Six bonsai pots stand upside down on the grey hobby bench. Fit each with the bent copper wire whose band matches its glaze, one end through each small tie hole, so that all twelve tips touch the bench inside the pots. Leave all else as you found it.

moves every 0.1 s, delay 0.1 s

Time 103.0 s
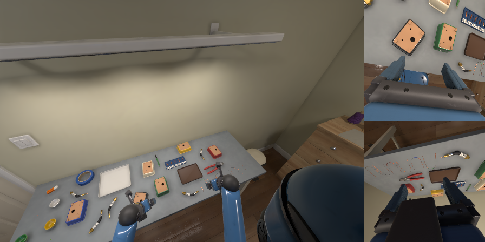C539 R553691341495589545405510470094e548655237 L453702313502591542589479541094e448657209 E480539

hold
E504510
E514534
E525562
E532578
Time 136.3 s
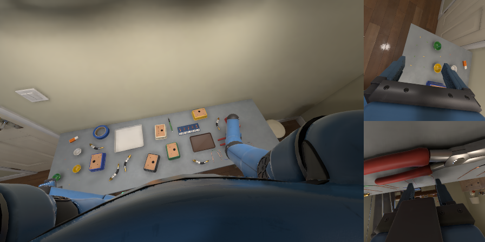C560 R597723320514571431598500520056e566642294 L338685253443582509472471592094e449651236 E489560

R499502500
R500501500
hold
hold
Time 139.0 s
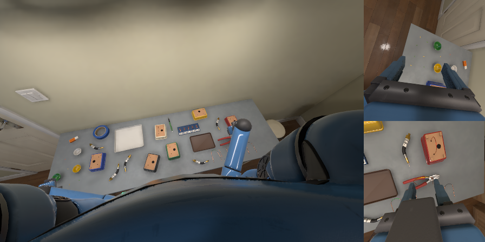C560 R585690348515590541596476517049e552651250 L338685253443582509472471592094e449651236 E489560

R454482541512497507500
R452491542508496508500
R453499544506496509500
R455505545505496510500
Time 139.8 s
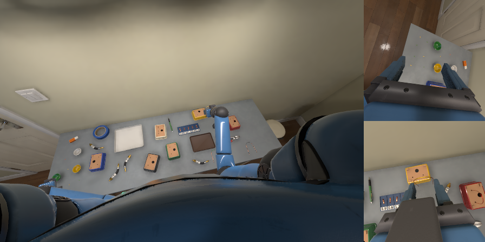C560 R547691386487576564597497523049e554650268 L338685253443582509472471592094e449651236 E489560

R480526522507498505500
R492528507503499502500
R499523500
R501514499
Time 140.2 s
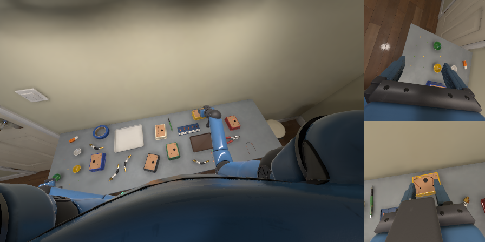C560 R541701392483571568597500525049e554650272 L338685253443582509472471592094e449651236 E489560

R501507499
R500503500
hold
hold
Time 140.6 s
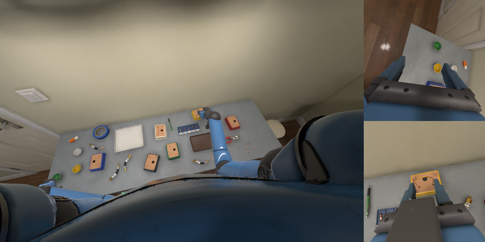C560 R542703392483571568597500525049e554650272 L338685253443582509472471592094e449651236 E489560

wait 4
R500500500
R500501500
R500502500498498500500
R500502500
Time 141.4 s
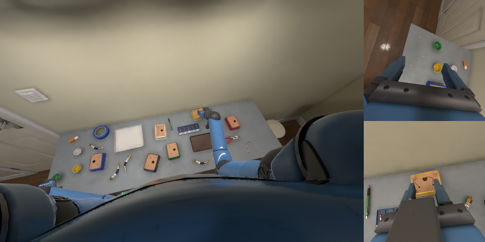C560 R542704392482572567597501526049e554650273 L338685253443582509472471592094e449651236 E489560

R501502500499499499500
R500502500
R500502500
R500503500
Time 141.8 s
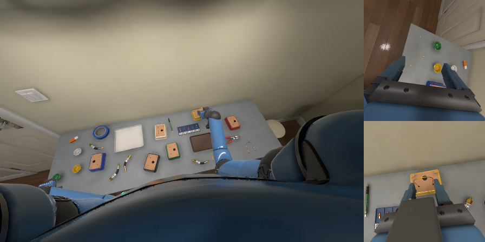C560 R542705392482573566596500527049e554650274 L338685253443582509472471592094e449651236 E489560

R500503500
R500502500
hold
hold
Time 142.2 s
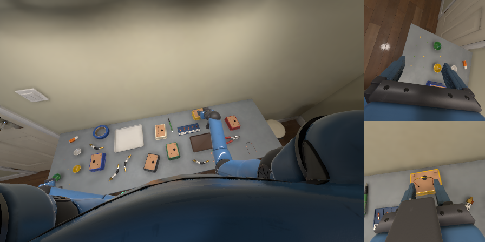C560 R542706392482572566596500527049e554650274 L338685253443582509472471592094e449651236 E489560

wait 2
R500504499
R500508499
R500510500
R500512500
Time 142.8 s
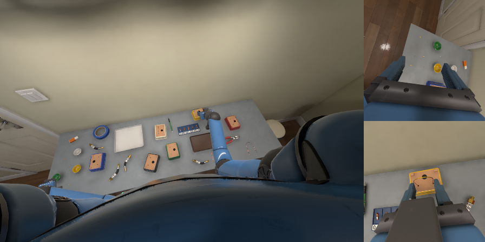C560 R542708392482573566596500527049e554649275 L338685253443582509472471592094e449651236 E489560

R500512500
R500510500
R500507500
R500504500
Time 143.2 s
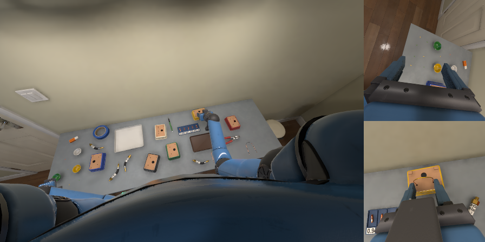C560 R542713392482573566596500527049e554649276 L338685253443582509472471592094e449651236 E489560

hold
R500500499500500500507
hold
hold
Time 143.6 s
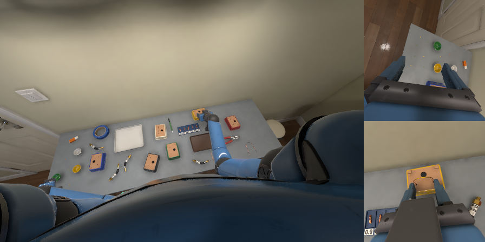C560 R542714392482572567596500527048e554649276 L338685253443582509472471592094e449651236 E489560

hold
hold
hold
R501492498
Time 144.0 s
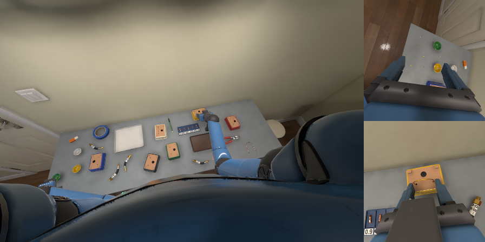C560 R542714391482572566596500527056e554649276 L338685253443582509472471592094e449651236 E489560

R502484494
R504474489
R508467484498501499500
R521472474494502495500
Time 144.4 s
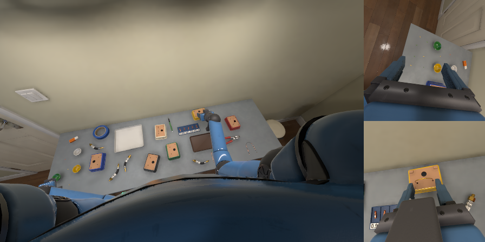C560 R543705388482573566596500526056e554650269 L338685253443582509472471592094e449651236 E489560

R535482465491503492500
R543487461491504490500
R546488461492505488500
R547490462495505488500
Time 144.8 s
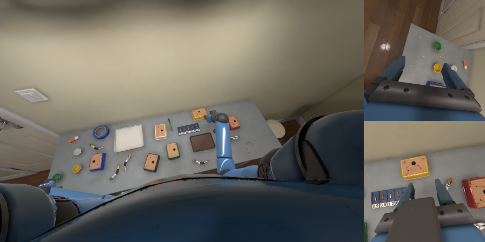C560 R558697373495581558597490522056e554651258 L338685253443582509472471592094e449651236 E489560

R546493464497505489500
R540497469498504491500
R534499476499503493500
R524500485500502495500
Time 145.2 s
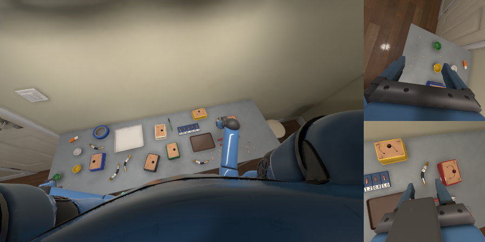C560 R577694359510583554596477517056e552651249 L338685253443582509472471592094e449651236 E489560

R514501491499502497500
R507501496
hold
hold
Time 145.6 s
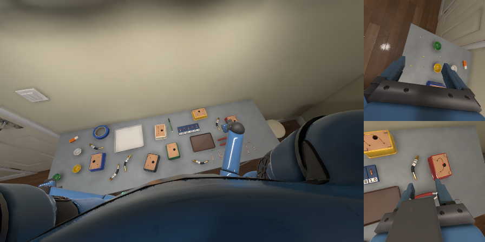C560 R582695355514583553595474515056e551651247 L338685253443582509472471592094e449651236 E489560

hold
R500499500 B502496500
B506484500
B512470500
B516459500
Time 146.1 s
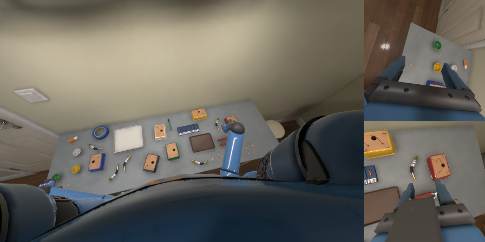C560 R584693356515583554595473515056e556651250 L339686254444582509472471592094e454651239 E489560

B517457500
B514463500
B510475500
hold
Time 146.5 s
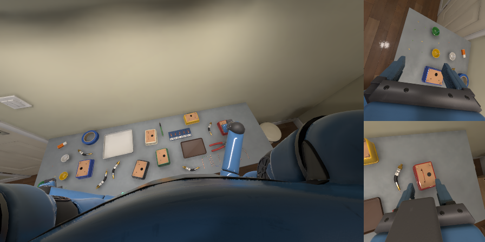C560 R581696354514584553596475515056e549650246 L336684252442581508473471592094e447651234 E489560

hold
R493495496501500499500
hold
hold
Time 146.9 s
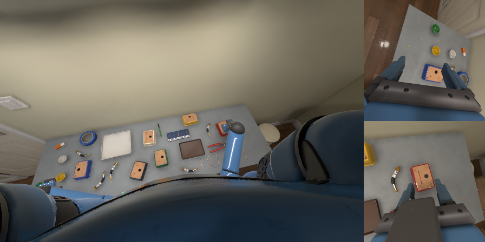C560 R583694356515583554595473515056e553651249 L339686254444582509472471592094e451651237 E489560

hold
hold
hold
hold
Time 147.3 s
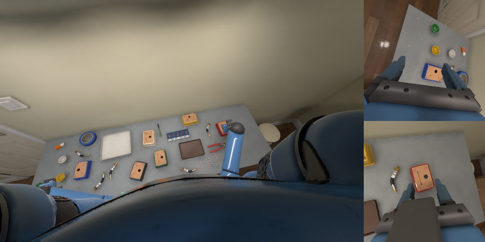C560 R581695355514583553596474515056e550650246 L337684253443582508472471592094e447651235 E489560

hold
R505502495499500500500 B500500500
R514505489497501500500
R523503480493501500500
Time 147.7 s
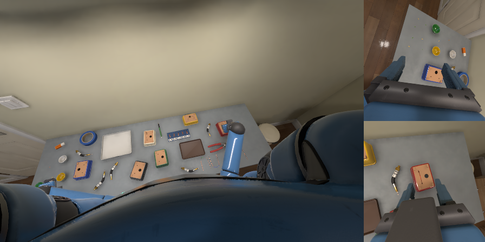C560 R584695354515584552595474515056e551650247 L338685253443582509472471592094e450651236 E489560

R530498472487502499500
R534496464481503497500
R535497459475504496500
R532507460471505497500
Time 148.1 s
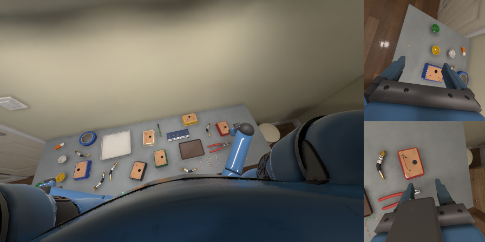C560 R597695340518593532595475517056e551651252 L338685253443582509472471592094e449651236 E489560

R527518463470505498500
R519523468469504499500
R512523473469504500500
R507522477469504501500
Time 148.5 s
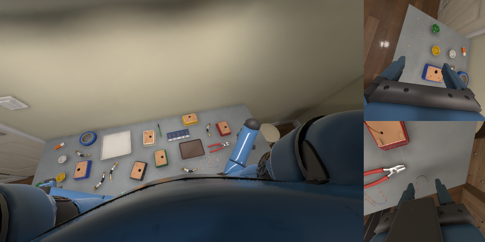C560 R607703325521597488596482521056e557651264 L338685253443582509472471592094e449651236 E489560

R504520479469504502500
R502518483471504502500
R501518485473504502500
R501519489479503502500
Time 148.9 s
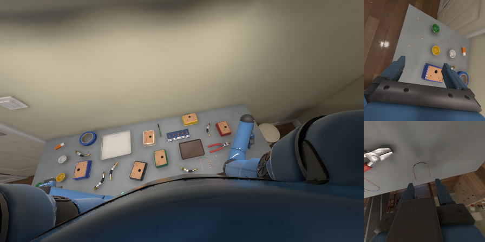C560 R609712316516582445598494520056e566647280 L338685253443582509472471592094e449651236 E489560

R501520494486502502500
R500516497492501501500
R500511498
R499507499
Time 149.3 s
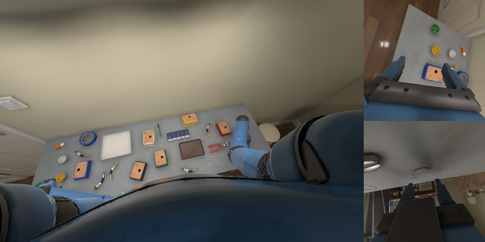C560 R609719314513570430598500518056e570643290 L338685253443582509472471592094e449651236 E489560

hold
R500501500
hold
hold
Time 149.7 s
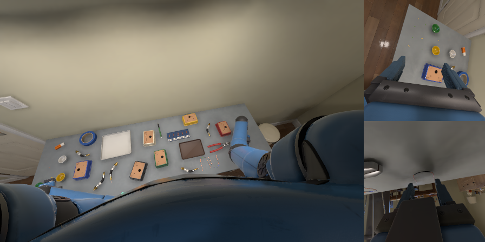C560 R609721314513570430598500518056e570643291 L338685253443582509472471592094e449651236 E489560

hold
hold
R500503500
R501507500
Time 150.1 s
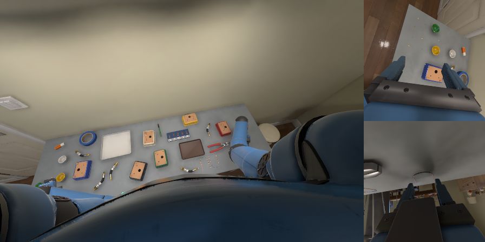C560 R609721314513571430598500518056e570643291 L338685253443582509472471592094e449651236 E489560

R501507500
R501505500
R500503500
R500501500
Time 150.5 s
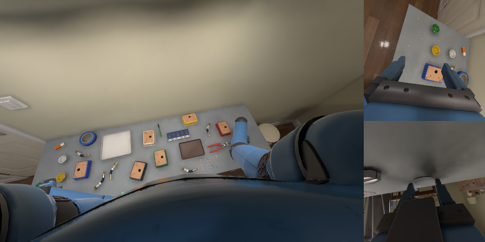C560 R609724314513570430598500518056e571642292 L338685253443582509472471592094e449651236 E489560

R500501500
hold
hold
R500501500500500500493
